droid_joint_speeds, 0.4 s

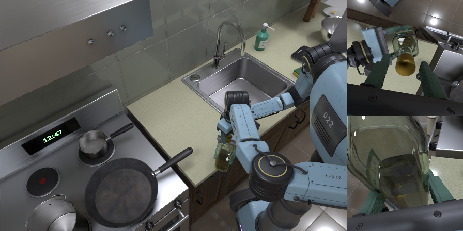R joints -21 20 -4 107 -106 51 -73, 330 -150 91, 47 74 -47, 84 -54 0, 61. L joints 86 -12 -99 84 -93 82 -140, 326 -153 265, 0 0 -100, 83 56 0, 50. Torso joints 553. Camera 571 405 1111, -4 -64 -77, -99 11 -4

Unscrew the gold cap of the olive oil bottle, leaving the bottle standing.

[0.00, 0.00, 0.00, 0.00, 0.00, 0.00, 0.00, 0.53, 0.00, 0.00, 0.00, -0.01, 0.00, 0.00, 0.00, 0.91, 0.000]
